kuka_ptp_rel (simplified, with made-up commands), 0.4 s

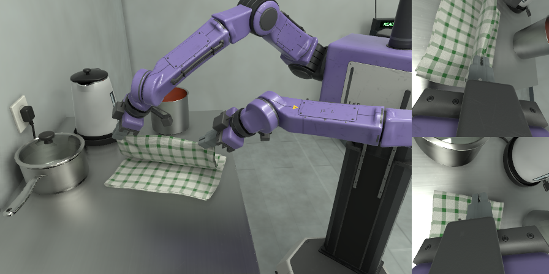R joints 131 8 -15 70 -23 -57 58, 626 -518 1031, 14 -62 -78, -61 -67 42, 2. L joints 94 -9 85 65 -65 -41 32, 503 -301 1031, 14 -78 -61, -77 -47 43, 3. Torso joints 742. Camera 1044 199 1478, -63 -58 -51, -67 74 -2

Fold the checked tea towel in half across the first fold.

R: PTP_REL {A1 -21.25, A2 -2.84, A3 1.58, A4 -25.52, A5 2.80, A6 -13.43, A7 0.31}
R: GRIP(4.9)
L: PTP_REL {A1 -11.55, A2 -0.17, A3 5.67, A4 -12.59, A5 9.66, A6 -2.96, A7 -13.27}
L: GRIP(0.0)
